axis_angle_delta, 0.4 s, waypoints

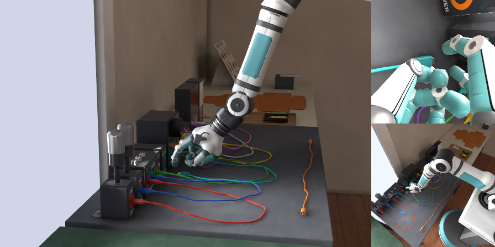R 720 111 26, 64 1 -77, 25 -95 20, 29, tips 0 14 125, 33 -11 146, 20 28 147, 16 -11 102, 22 8 79. Base. Camera 407 1730 519, 18 -96 -21, -98 -19 0

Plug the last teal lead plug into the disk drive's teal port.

position: -3.1 1.8 -1.4; rotation: 0.00 -0.01 -1.00 26.3; gripper: 4.0; thumb: 0.0 1.4 -2.5; index: 0.0 0.0 0.0; middle: 0.0 0.0 0.0; ring: -0.4 -0.6 -0.9; little: -0.2 -0.1 1.4
base: 0.0 0.0 0.0
